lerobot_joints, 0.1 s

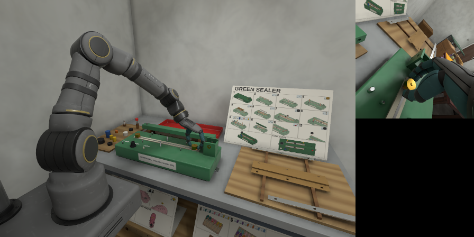R joints -23 29 -37 109 -28 48 103, 447 -168 82, -1 -1 -100, -8 -100 1, 30, tips 13 18 104, 20 61 106, 5 61 105. Torso joints 558. Base. Camera -162 -403 437, 84 43 -34, 44 -90 -3
{"j1.pos": -23.1, "j2.pos": 28.8, "j3.pos": -37.5, "j4.pos": 108.6, "j5.pos": -27.7, "j6.pos": 47.7, "j7.pos": 103.3, "grip.pos": 38, "thumb_x.pos": 13.2, "thumb_y.pos": 17.7, "thumb_z.pos": 104.4, "index_x.pos": 20.2, "index_y.pos": 60.8, "index_z.pos": 105.8, "middle_x.pos": 5.4, "middle_y.pos": 60.7, "middle_z.pos": 105.2, "t1.pos": 557.7, "forward.pos": 0.0, "left.pos": 0.0, "turn_left.pos": 0.0}

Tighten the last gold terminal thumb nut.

{"j1.pos": -23.6, "j2.pos": 21.8, "j3.pos": -38.3, "j4.pos": 117.8, "j5.pos": -37.4, "j6.pos": 33.1, "j7.pos": 93.5, "grip.pos": 36, "thumb_x.pos": 12.9, "thumb_y.pos": 18.3, "thumb_z.pos": 104.3, "index_x.pos": 20.3, "index_y.pos": 60.1, "index_z.pos": 105.7, "middle_x.pos": 5.5, "middle_y.pos": 60.8, "middle_z.pos": 105.1, "t1.pos": 557.7, "forward.pos": -0.2, "left.pos": 0.0, "turn_left.pos": 0.0}
